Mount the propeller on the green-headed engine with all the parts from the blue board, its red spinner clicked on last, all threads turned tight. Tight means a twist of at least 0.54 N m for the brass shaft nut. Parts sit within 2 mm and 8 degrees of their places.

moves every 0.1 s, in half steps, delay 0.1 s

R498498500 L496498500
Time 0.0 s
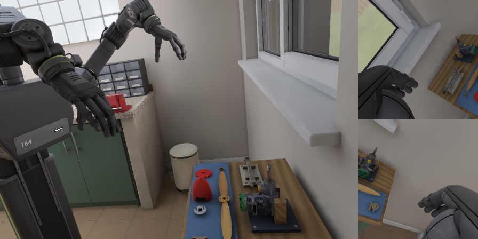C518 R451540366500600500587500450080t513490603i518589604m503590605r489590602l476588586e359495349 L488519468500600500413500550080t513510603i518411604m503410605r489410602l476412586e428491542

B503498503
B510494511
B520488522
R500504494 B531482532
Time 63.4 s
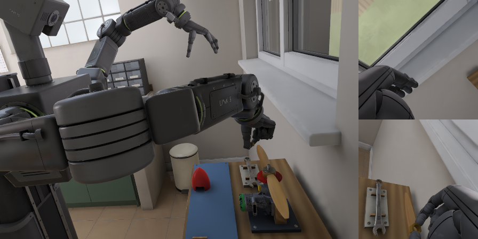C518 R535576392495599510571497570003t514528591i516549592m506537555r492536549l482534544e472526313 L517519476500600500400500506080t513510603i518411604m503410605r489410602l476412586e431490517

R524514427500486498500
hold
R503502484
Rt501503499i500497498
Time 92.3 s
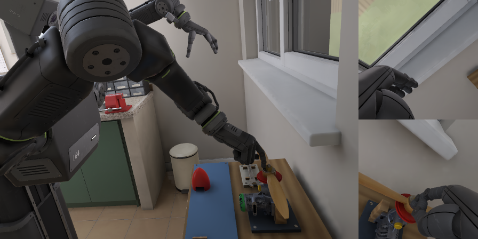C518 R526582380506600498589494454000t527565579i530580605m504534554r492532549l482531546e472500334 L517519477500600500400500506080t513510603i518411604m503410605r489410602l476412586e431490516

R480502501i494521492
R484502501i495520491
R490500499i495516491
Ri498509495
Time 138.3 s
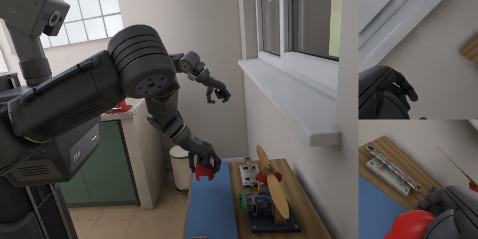C518 R503598411500600500597500476049t513507604i520568605m505568605r492535547l482535543e480511354 L529572487500600500401500515015t514480590i514442591m505463562r492466555l482467550e441527530

R568422432500498498500t501518498r499501500
R568420432500496498500
R568420432
R568422430500496498500
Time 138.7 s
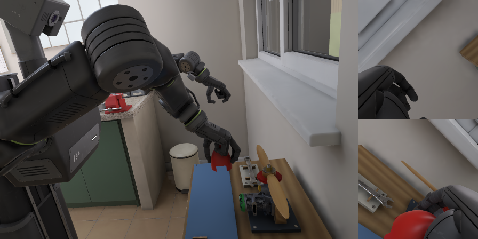C518 R517584398501600500598499478049t513507604i520568605m505568605r491535547l482535542e476505340 L529572487500600500401500515015t514480590i514442591m505463562r492466555l482467550e441527530

R570426430e471480442
R574438424502498498500e475488449
R576452422502498498500
R572478426
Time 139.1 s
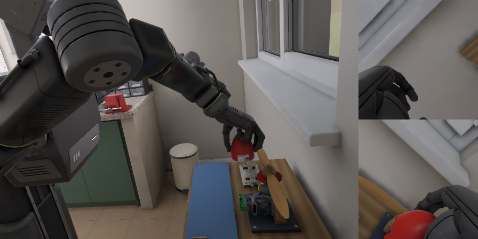C518 R529572386501600501598499480049t513507604i520568605m505568605r491536547l482535542e471502329 L529572487500600500401500515015t514480590i514442591m505463562r492466555l482467550e441527530

R561502437500498498500
R540512456
hold
R504502492
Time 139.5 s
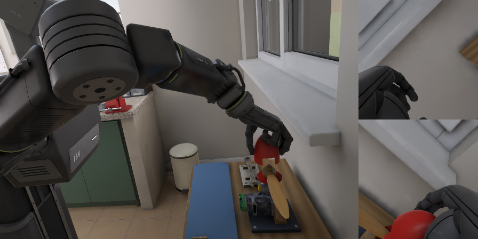C518 R539572377501600501598499481049t513507604i520568605m505568605r491536547l482535542e470505323 L529572487500600500401500515015t514480590i514442591m505463562r492466555l482467550e441527530

hold
hold
hold
hold
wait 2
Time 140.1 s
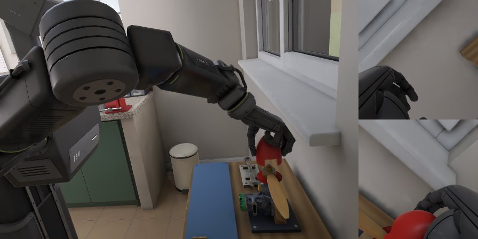C518 R540572376502600501598498481049t513507604i520568605m505568605r491536547l482535542e470505323 L529572487500600500401500515015t514480590i514442591m505463562r492466555l482467550e441527530

R496500500
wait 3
R496514498500496496500
R494528498502494494500
R494536498
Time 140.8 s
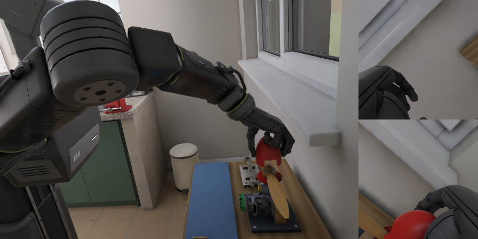C518 R539573377503600501598497482049t513507604i520568605m505568605r491536547l482535542e470505323 L529572487500600500401500515015t514480590i514442591m505463562r492466555l482467550e441527530

R496534498
R498526498t500518498i500491499m499492499r500501500
R498522498
R498518498e506506506
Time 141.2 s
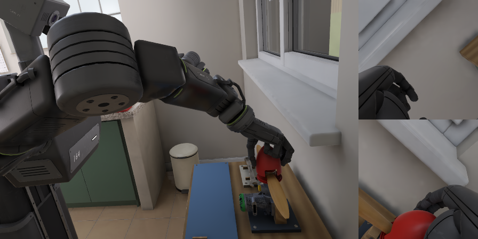C518 R539579377504600502599496484049t512507604i520568605m505568605r491536547l482535542e471508322 L529572487500600500401500515015t514480590i514442591m505463562r492466555l482467550e441527530

R498516498
hold
hold
hold
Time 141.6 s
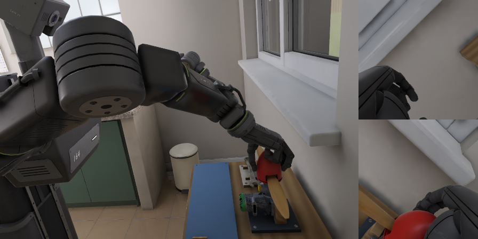C518 R539582377504600502599496483049t512507604i521568605m505568605r491536547l482535542e472509323 L529572487500600500401500515015t514480590i514442591m505463562r492466555l482467550e441527530

hold
R496504498t502527496i499486498m500487497l500500501
R496510498t503534493i498483497m500484496
R498516498t504534492m500483495
R498520498t504535492i498481496m500482495
R498526498t504534492
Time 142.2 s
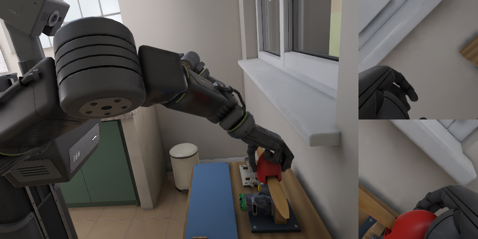C518 R539582377505600502599496483048t512508604i520568605m505568605r491536547l481535543e472510323 L529572487500600500401500515015t514480590i514442591m505463562r492466555l482467550e441527530

R498530498
R498530498
hold
hold
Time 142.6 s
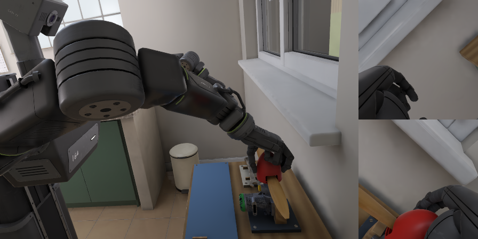C518 R539583377505600502598495483048t511507604i521568605m505568605r491536547l481535543e473511323 L529572487500600500401500515015t514480590i514442591m505463562r492466555l482467550e441527530

hold
hold
R496516498
R496510498
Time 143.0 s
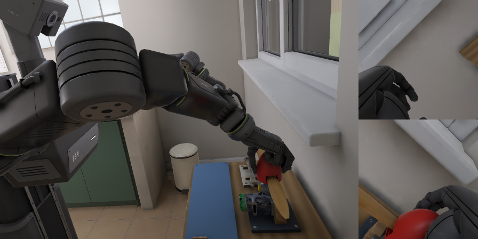C518 R540583377506600502598495483047t511508604i521567605m505567604r491536547l481535543e473511323 L529572487500600500401500515015t514480590i514442591m505463562r492466555l482467550e442527529

R496502498
R496496498
R494494498
R494492498
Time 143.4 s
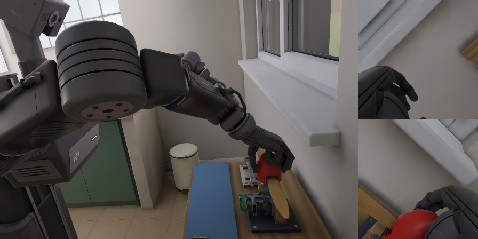C518 R540583377505600502599496483047t512507604i521567605m505567605r491536547l481535543e473511322 L530572487500600500401500515015t514480590i514442591m505463562r492466555l482467550e441527530

hold
hold
R496496498t502527495i498487498m500487497
R498498498t500509500i499495500m500496500
Rt500499500i500501500m500501500
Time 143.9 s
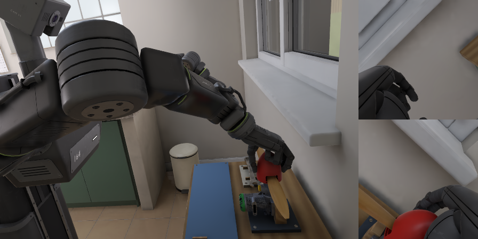C518 R539583376505600502599496484048t512507604i521568605m505568605r491536547l481535543e472510322 L530572487500600500401500515015t514480590i514442591m505463562r492466555l482467550e441527530

Rt500499500i500501500m500501500
Rt500499500i500502500m500502500
R498496498t500498500i500502500m500502500
R498476498t500495500i500505500m500505500r500499501l500500501e496484504
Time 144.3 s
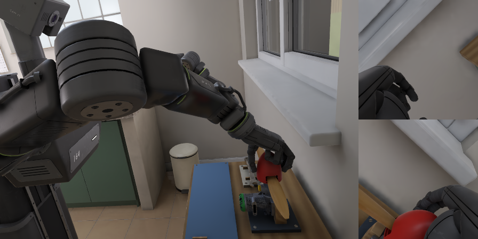C518 R540582376505600502599496483053t512504604i521570605m505570605r491536547l481535543e472510322 L529572487500600500401500515015t514480590i514442591m505463562r492466555l482467550e441527530

R496450498t500492500i500510500m500510500r500500503l500500502
R496420498t501492500i499511500m500511500r500499504l500499503
R492402496500498500500l501498505
R479404479498494500500t500499500r500498504
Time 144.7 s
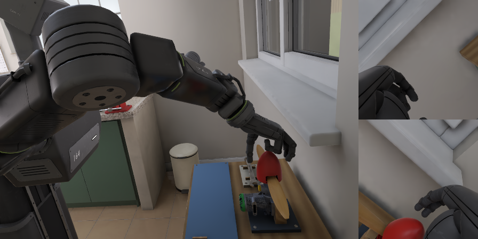C518 R539576376505600502599496483069t512497604i521579605m505579606r491536550l481535545e471507322 L529572487500600500401500515015t514480590i514442591m505463562r492466555l482467550e441527530

R460420458498488502500l501500502e449466451
R439448437498484502500t500501500r500499503l500500501e436478426
R426468424500480504500l500500501e429492414
R420482418500480504500r500500502e423506408
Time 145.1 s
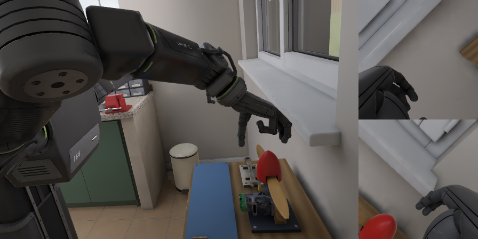C518 R533561369504600501599496490074t512496604i520582605m505582605r491534554l482533549e463501315 L529572487500600500401500515015t514480590i514442591m505463562r492466555l482467550e441527530

R418490415500478504500 L498498498
R418492415498478504500
R420492420498478506500
R428492426498482506500e420554424
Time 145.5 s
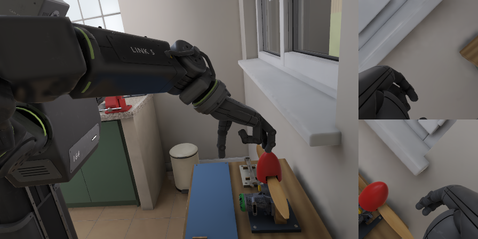C518 R519559355503600501600497503073t513496604i520582605m505582605r492534556l482533550e448503298 L529572487500600500401500515015t514480590i514442591m505463562r492466555l482467550e441527530

R439494439498484504500
R460496460
R479500479500494502500
R492500494500498502500
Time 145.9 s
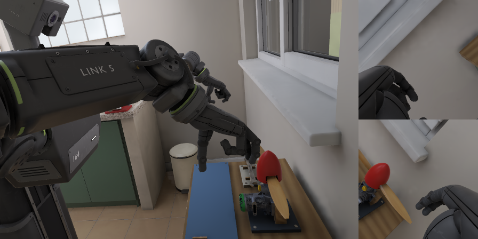C518 R510558346501600500599499511073t513496604i520582605m505582605r492534556l482533550e436511287 L529572487500600500401500515015t514480590i514442591m505463562r492466555l482467550e441527530

hold
hold
hold
hold
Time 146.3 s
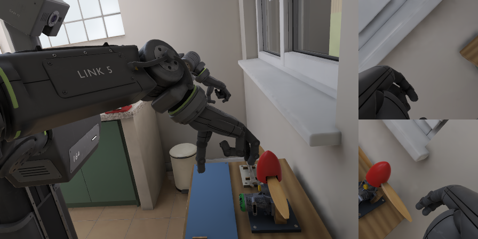C518 R510558345500600500599500512073t513496604i520582605m505582605r492534556l482533550e435512286 L529572487500600500401500515015t514480590i514442591m505463562r492466555l482467550e441527530

hold
hold
hold
hold
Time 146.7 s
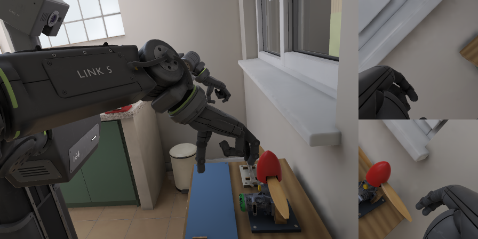C518 R510558345500600500599500512073t513496604i520582605m505582605r492534556l482533550e435512286 L529572487500600500401500515015t514480590i514442591m505463562r492466555l482467550e441527530

hold
hold
hold
hold
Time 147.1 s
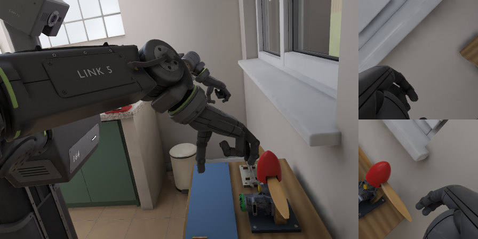C518 R510558345500600500599500512073t513496604i520582605m505582605r492534556l482533550e435512286 L529572487500600500401500515015t514480590i514442591m505463562r492466555l482467550e441527530

done
